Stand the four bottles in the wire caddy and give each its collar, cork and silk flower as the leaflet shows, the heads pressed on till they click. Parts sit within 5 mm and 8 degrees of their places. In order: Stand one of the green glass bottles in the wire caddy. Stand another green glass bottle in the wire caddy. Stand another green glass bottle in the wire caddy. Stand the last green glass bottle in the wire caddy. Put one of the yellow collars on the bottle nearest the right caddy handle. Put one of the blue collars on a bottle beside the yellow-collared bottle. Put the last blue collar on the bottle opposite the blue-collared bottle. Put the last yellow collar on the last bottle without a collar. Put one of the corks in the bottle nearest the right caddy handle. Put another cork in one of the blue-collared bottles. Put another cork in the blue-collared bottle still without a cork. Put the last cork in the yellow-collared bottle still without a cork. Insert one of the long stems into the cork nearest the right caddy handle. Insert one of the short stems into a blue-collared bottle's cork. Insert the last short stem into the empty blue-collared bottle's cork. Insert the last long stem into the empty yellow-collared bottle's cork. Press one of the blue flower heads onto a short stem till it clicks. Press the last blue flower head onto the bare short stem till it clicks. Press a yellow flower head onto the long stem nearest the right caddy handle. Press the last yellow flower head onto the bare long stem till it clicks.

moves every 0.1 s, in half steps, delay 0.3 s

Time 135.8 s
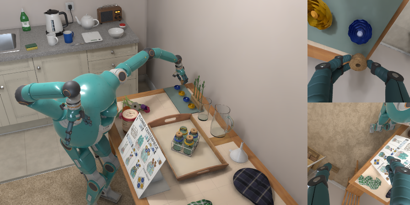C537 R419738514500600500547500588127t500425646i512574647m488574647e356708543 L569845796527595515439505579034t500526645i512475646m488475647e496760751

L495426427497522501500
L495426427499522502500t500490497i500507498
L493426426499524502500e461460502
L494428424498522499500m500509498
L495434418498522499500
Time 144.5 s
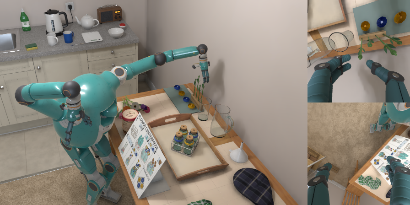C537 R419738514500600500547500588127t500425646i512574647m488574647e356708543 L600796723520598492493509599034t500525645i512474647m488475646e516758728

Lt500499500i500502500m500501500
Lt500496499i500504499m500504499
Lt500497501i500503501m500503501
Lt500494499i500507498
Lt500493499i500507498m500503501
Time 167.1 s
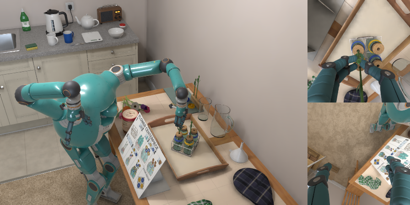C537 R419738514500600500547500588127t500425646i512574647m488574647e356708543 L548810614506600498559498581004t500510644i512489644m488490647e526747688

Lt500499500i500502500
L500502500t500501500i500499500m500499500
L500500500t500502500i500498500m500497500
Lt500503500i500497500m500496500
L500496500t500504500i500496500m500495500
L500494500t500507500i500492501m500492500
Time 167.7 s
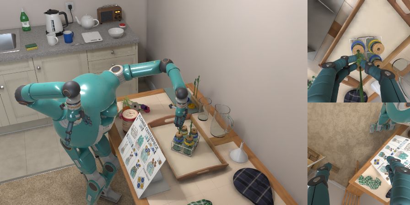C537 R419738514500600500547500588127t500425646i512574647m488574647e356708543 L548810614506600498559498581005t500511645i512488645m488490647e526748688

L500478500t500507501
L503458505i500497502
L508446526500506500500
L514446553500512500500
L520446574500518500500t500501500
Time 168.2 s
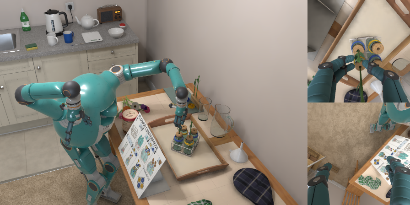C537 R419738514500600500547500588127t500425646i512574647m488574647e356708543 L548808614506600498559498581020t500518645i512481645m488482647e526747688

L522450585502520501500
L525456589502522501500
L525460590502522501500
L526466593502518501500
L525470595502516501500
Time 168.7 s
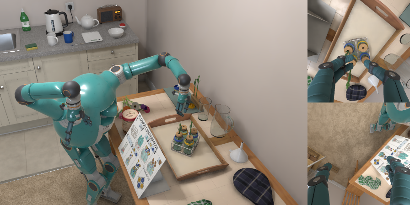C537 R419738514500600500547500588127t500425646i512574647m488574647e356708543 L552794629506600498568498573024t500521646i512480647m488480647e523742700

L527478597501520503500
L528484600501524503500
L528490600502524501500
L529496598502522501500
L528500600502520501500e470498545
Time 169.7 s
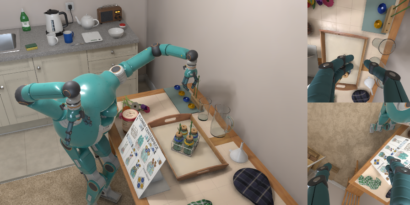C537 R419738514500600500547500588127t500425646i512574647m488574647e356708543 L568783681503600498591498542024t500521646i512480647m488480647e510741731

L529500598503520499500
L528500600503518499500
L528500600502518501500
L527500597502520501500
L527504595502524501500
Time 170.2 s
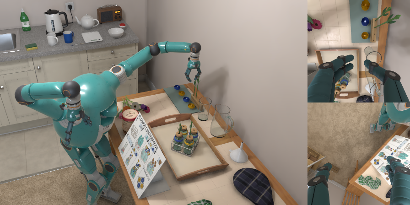C537 R419738514500600500547500588127t500425646i512574647m488574647e356708543 L575783709503600499597498525024t500521646i512480647m488480647e506743737

L528510594502526501500
L524520582502524501500
L521530570503518499500
L518540554503514499500
L514550540503512499500
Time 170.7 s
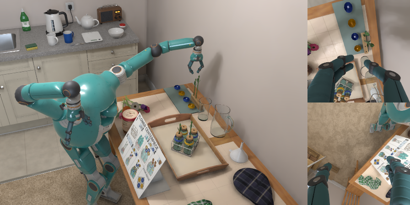C537 R419738514500600500547500588127t500425646i512574647m488574647e356708543 L583784735501600499600499505024t500521646i512480647m488480647e510745733

L509550524502508501500
L504538512500506500500
L501522503
L499508502
hold
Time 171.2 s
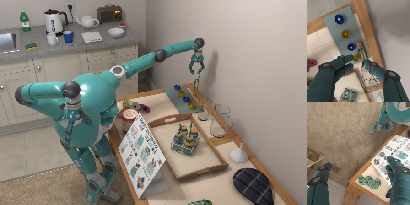C537 R419738514500600500547500588127t500425646i512574647m488574647e356708543 L587796749501600500600499492024t500521646i512480647m488480647e516750725

hold
hold
hold
L506520500502502501500
L511540499
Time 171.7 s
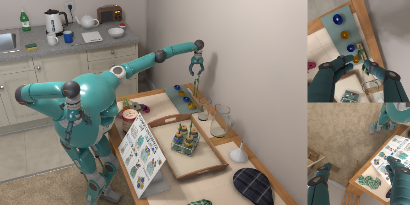C537 R419738514500600500547500588127t500425646i512574647m488574647e356708543 L587799749501600500600499491024t500521646i512480647m488480647e516752727

L509552499
L504552501
L502542501
L500528500
L500514500
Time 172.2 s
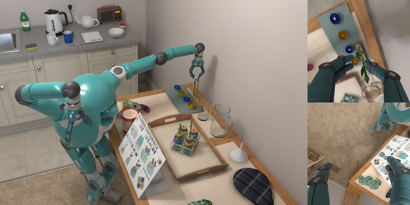C537 R419738514500600500547500588127t500425646i512574647m488574647e356708543 L588806749500600501599500490024t500521646i512480647m488480647e517755726

L499504502
hold
L500500500
Lt500497501i500503501m500503501
Lt500492499i500507498
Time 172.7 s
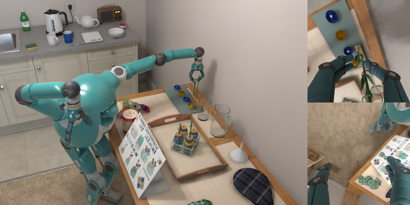C537 R419738514500600500547500588127t500425646i512574647m488574647e356708543 L589813749501600500599499490024t500521646i512480647m488480647e516758728

Lt500492498
Lt500491497i500507498m500504500
Lt500492498i500506498m500505500
Lt500493498i500506497m500505499
Lt500494498i500506497m500505499
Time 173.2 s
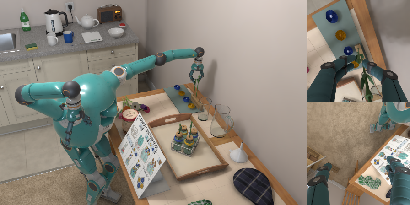C537 R419738514500600500547500588127t500425646i512574647m488574647e356708543 L589813749501600500599499490014t500515645i512486645m488482648e516758728

Lt500493498m500504499
hold
Li500507498
Lt500495498
hold
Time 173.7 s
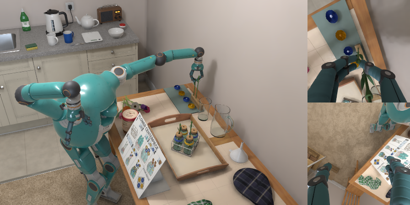C537 R419738514500600500547500588127t500425646i512574647m488574647e356708543 L589813749501600500599499490004t500509644i512488644m488489647e516758728

hold
L500482500
L500466500
L500456500
L498458499
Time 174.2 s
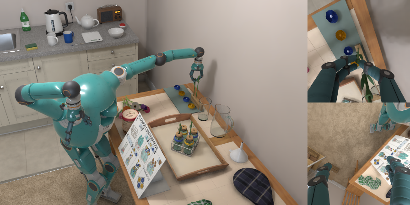C537 R419738514500600500547500588127t500425646i512574647m488574647e356708543 L589813749501600500599499490002t500508644i512487645m488490647e516758728

L499458497e520486458
L499456497e518482459
L494452487e489468513
L486450479e463462555
L473448468e446458566
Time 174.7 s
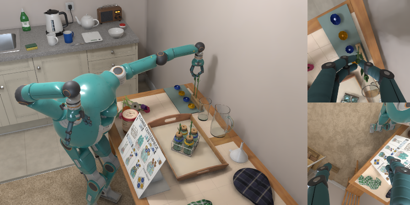C537 R419738514500600500547500588127t500425646i512574647m488574647e356708543 L588802749501600501599499490002t500508644i512487645m488490647e519754722

L465440453
L458436442
L456428437500498500500
L456428435
L459432432
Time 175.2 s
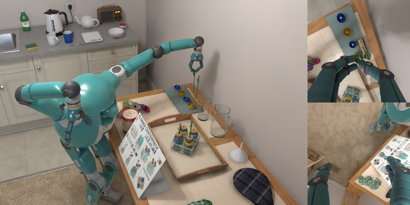C537 R419738514499600500547500588127t500425646i512574647m488574647e356708543 L583787742501600501599499490002t500508644i512487645m488490647e510744733

L466438424
L471444415499498502500
L480456407
L488466403499498502500
L498478398
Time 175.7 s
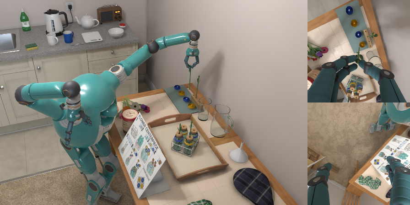C537 R419738514500600500547500588127t500425646i512574647m488574647e356708543 L572769723502600501600498491002t500508644i512487645m488490647e504739738

L507488395497498501500e527482450
L511496396
L514498395500498500500
L513502397e526482433
L515502398500498500500e521480429
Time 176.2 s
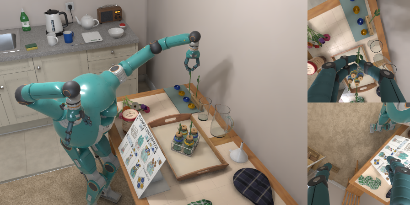C537 R419738514500600500547500588127t500425646i512574647m488574647e356708543 L570760697501600501600499493002t500508644i512487645m488490647e510735728

L513500397
L511504396498498499500
L509512396
L505516396500498500500
L500522397
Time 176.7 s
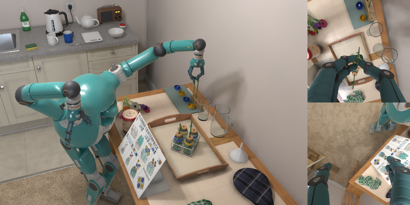C537 R419738514500600500547500588127t500425646i512574647m488574647e356708543 L573760668500600501600500495002t500508644i512487645m488490647e517731709

L498528398501498498500
L495534401
L494536405498498499500
L492536417
L492532430500498500500
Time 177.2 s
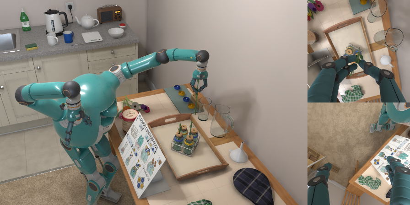C537 R419738514500600500547500588127t500425646i512574647m488574647e357708543 L574766640500600501600500497002t500508644i512487645m488490647e521732687

L494524448
L496516463
L498510480
L500504494
hold
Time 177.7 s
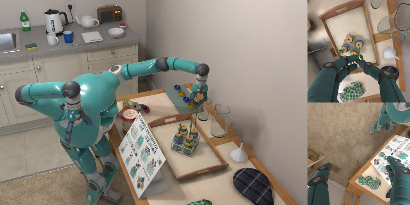C537 R419738514500600500547500588127t500425646i512574647m488574647e356708543 L572774619500600501600500498002t500508644i512487645m488490647e521736671

hold
L500500506
L500500513
L499500515
L499502515
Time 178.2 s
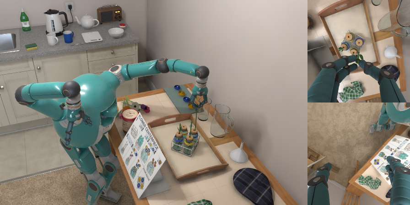C537 R419738514500600500547500588127t500425646i512574647m488574647e356708543 L571776617500600501600500498002t500508644i512487645m488490647e521737668

L500504513
L500504513
L499502515
L498504512
L499508508
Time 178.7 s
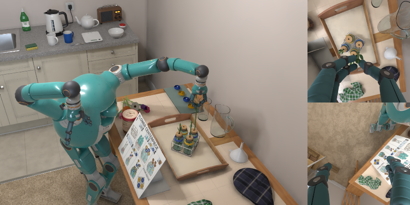C537 R419738514500600500547500588127t500425646i512574647m488574647e356708543 L571776620500600501600500498002t500508644i512487645m488490647e522737673

L501510503
L500512500
L501512498
L500510500
L500508500
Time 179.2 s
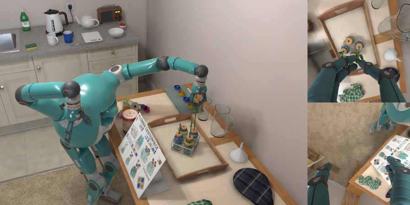C537 R419738514500600500547500588127t500425646i512574647m488574647e356708543 L571778623500600501600500498002t500508644i512487645m488490647e523737677

L500506500
hold
hold
hold
L500520500
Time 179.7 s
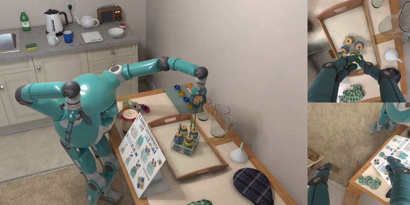C537 R419738514500600500547500588127t500425646i512574647m488574647e356708543 L571780622500600501600500498002t500508644i512487645m488490647e523738677

L501542498502500501500
L503560497
L504568495502500501500
L502572494502500501500e508526501
L502570494502500501500e507526498
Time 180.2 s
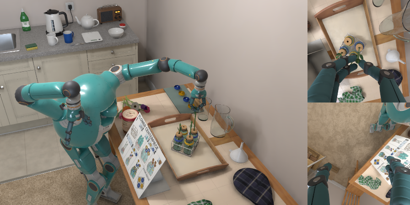C537 R419738514500600500547500588127t500425646i512574647m488574647e356708543 L571786622500600502600500498002t500508644i512487645m488490647e524740678

L501566496502500501500e507528498
L501560496502500501500e506526496
L501542496502500501500
L501528498
L500514500
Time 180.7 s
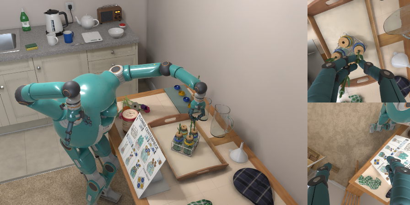C537 R419738514500600500547500588127t500425646i512574647m488574647e356708543 L572805621499600504600501498002t500508644i512487645m488490647e526748678

hold
hold
L500500500t500496499i500506498
L500502500t500499499i500502499
Lt500501500i500499500m500499500
L500498500t500502500i500498500m500497500
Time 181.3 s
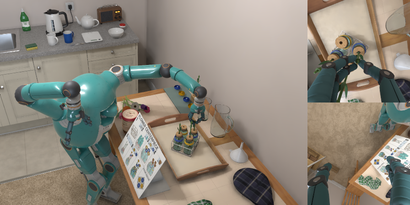C537 R419738514500600500547500588127t500425646i512574647m488574647e356708543 L572810621499600505600501498002t500508644i512487645m488490647e527751678

Lt500503500i500497500m500496500
L500492500t500504500i500496500m500495500
L502476501t500509501i500492501m500492500
L503458505500498500500t500509501i500495501
L503456524499490497500i500498501
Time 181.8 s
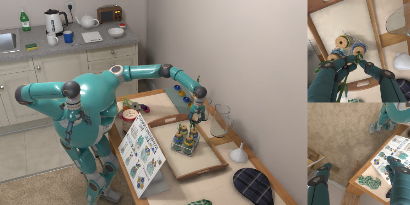C537 R419738514500600500547500588127t500425646i512574647m488574647e356708543 L572810621499600504600501498007t500510644i512485645m488488647e527751678

L505462548497480497500i500501500
L510472571496470499500i500501500
L514476585494466498500t500501500
L514482591494464498500
L514482597494464498500
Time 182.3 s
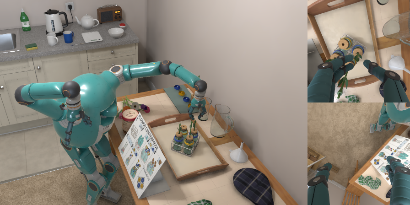C537 R419738514500600500547500588127t500425646i512574647m488574647e356708543 L573801626500600503600499506023t500520645i512479646m488480647e526746683

L514486597494464498500
L516490598494464498500
L516494598494466498500
L515496595494466498500
L514496597495464496500
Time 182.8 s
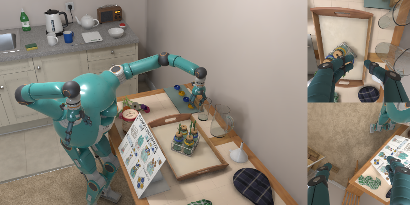C537 R419738514500600500547500588127t500425646i512574647m488574647e356708543 L577796651502600498592499538024t500521645i512480646m488480647e523744705

L517498602495464496500
L516500604494466498500e468494553
L516500604494466498500
L517496602495464496500
L514494597495464496500
